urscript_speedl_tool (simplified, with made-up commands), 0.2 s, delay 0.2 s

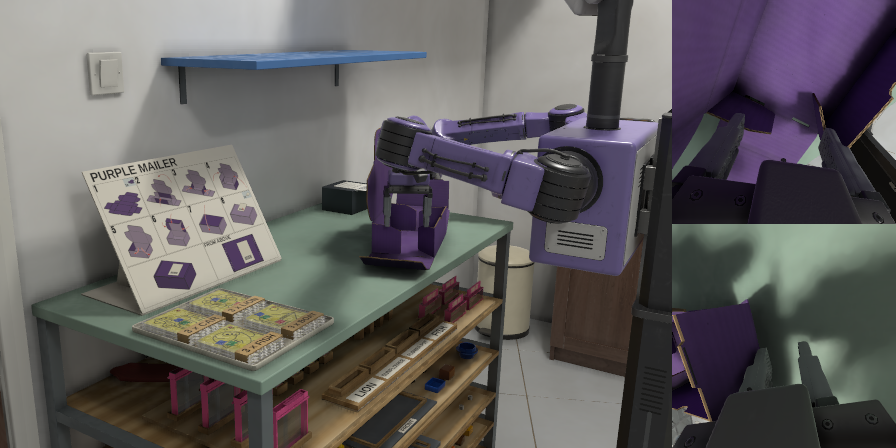R 242 478 1960, -33 89 -33, 25 42 87, 32. L 173 450 1666, -1 100 1, 100 1 2, 84. Base. Camera 536, 0 27 96, 100 0 0

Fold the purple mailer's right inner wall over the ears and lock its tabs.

right: speedl(in_tool([0.005, -0.089, 0.002, 0.00, 0.29, 0.01]), a=5)
right: rq_move(77)
left: speedl(in_tool([-0.001, 0.003, -0.001, 0.01, 0.00, -0.01]), a=5)
left: rq_move(25)
set_base([0.000, 0.000, 0.00])
